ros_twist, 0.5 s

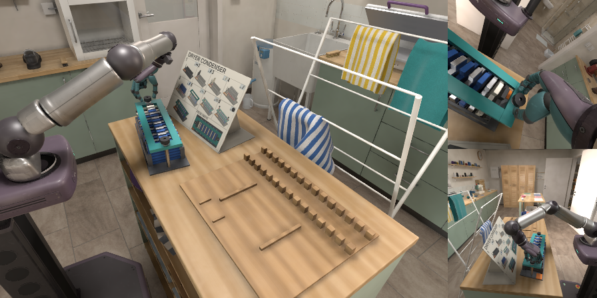R 467 293 132, 0 0 -100, -100 1 0, 39, tips 15 20 124, 24 73 125, 6 74 125, -10 40 66, -22 39 60. Base. Camera 285 -803 639, 36 72 -59, 90 -44 0

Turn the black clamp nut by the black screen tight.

twist: {linear: {x: 0.000, y: 0.000, z: 0.000}, angular: {x: 0.00, y: 0.00, z: 0.00}}
gripper: {position: 0.030}
thumb: {thumb_x: -0.001, thumb_y: 0.007, thumb_z: 0.000}
index: {index_x: 0.000, index_y: -0.010, index_z: 0.000}
middle: {middle_x: 0.001, middle_y: -0.011, middle_z: 0.000}
ring: {ring_x: 0.000, ring_y: 0.000, ring_z: 0.000}
little: {little_x: 0.000, little_y: 0.000, little_z: 0.000}
cmd_vel: {linear: {x: 0.000, y: 0.000}, angular: {z: 0.000}}
